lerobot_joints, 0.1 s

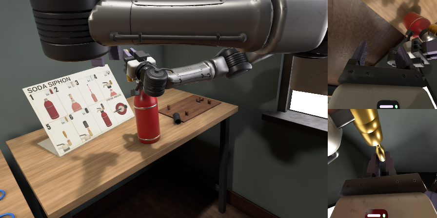R joints 60 -14 -79 63 -57 -86 -90, 620 161 365, 90 -19 39, 20 98 1, 17. L joints 96 53 -85 97 95 -99 -116, 539 308 388, 0 0 -100, 32 -95 0, 70. Torso joints 380. Base. Camera -56 693 518, 64 -65 -40, -73 -67 -8
{"right_j1.pos": 59.8, "right_j2.pos": -14.2, "right_j3.pos": -79.3, "right_j4.pos": 63.3, "right_j5.pos": -57.1, "right_j6.pos": -85.6, "right_j7.pos": -89.6, "right_grip.pos": 18, "left_j1.pos": 96.3, "left_j2.pos": 52.8, "left_j3.pos": -85.5, "left_j4.pos": 97.3, "left_j5.pos": 95.0, "left_j6.pos": -98.8, "left_j7.pos": -116.3, "left_grip.pos": 75, "t1.pos": 379.9, "forward.pos": 0.0, "left.pos": 0.0, "turn_left.pos": 0.0}

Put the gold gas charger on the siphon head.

{"right_j1.pos": 59.6, "right_j2.pos": -14.2, "right_j3.pos": -79.1, "right_j4.pos": 63.6, "right_j5.pos": -56.7, "right_j6.pos": -85.5, "right_j7.pos": -90.0, "right_grip.pos": 7, "left_j1.pos": 96.3, "left_j2.pos": 52.8, "left_j3.pos": -85.5, "left_j4.pos": 97.3, "left_j5.pos": 95.0, "left_j6.pos": -98.8, "left_j7.pos": -116.2, "left_grip.pos": 75, "t1.pos": 379.9, "forward.pos": -0.2, "left.pos": 0.0, "turn_left.pos": 0.0}
